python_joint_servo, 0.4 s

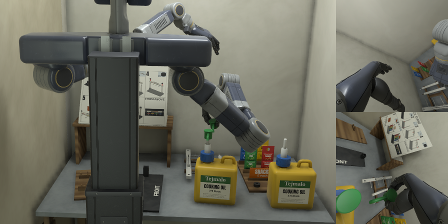R joints 84 51 -73 103 61 -72 -38, 476 -364 303, 18 -22 -96, 78 62 1, 26, tips 16 25 124, 24 66 125, 6 66 125, -11 43 57, -22 41 52. L joints -43 101 -13 16 26 -67 -40, 560 -318 582, 36 -10 -93, -14 98 -16, 96, tips 15 12 123, 21 -106 124, 4 -106 125, -13 -107 122, -28 -104 102. Torso joints 698. Base. Camera -1291 -114 859, 96 -3 -28, -2 -100 2
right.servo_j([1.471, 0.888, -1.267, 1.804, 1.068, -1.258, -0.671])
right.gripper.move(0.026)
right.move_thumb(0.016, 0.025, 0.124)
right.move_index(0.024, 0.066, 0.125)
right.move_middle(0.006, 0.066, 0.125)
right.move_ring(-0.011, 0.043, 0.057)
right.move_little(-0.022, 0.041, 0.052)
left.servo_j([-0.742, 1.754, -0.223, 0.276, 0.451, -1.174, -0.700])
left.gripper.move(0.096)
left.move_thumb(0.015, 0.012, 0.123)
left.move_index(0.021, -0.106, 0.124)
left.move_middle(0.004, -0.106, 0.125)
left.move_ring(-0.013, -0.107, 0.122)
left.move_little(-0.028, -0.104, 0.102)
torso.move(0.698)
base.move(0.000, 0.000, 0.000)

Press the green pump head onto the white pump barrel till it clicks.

right.servo_j([1.602, 0.979, -1.142, 1.630, 1.346, -1.401, -0.955])
right.gripper.move(0.012)
right.move_thumb(0.016, 0.032, 0.123)
right.move_index(0.023, 0.064, 0.124)
right.move_middle(0.006, 0.062, 0.124)
right.move_little(-0.021, 0.041, 0.053)
left.servo_j([-0.742, 1.756, -0.223, 0.275, 0.451, -1.173, -0.701])
